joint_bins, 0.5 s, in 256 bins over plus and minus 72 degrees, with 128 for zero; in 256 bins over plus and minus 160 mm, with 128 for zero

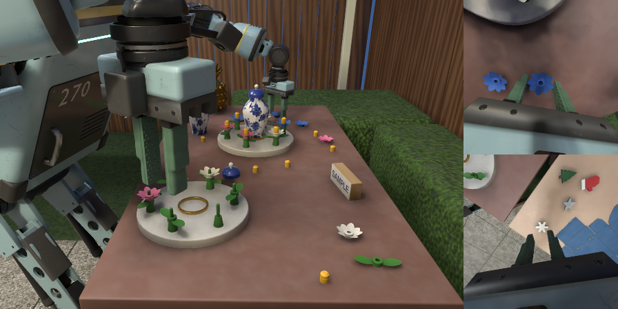R joints 129 65 -85 101 -82 104 -31, 483 -380 282, 0 0 -100, 94 -35 0, 27. L joints 107 84 -103 78 94 -68 -127, 410 638 36, 0 0 -100, -86 52 0, 49. Torso joints 403. Base. Camera 657 -695 461, -28 87 -40, 95 30 -1

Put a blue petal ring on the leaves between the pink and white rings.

128 128 128 128 128 128 128 63 148 119 124 143 124 114 146 108 127 128 128 128
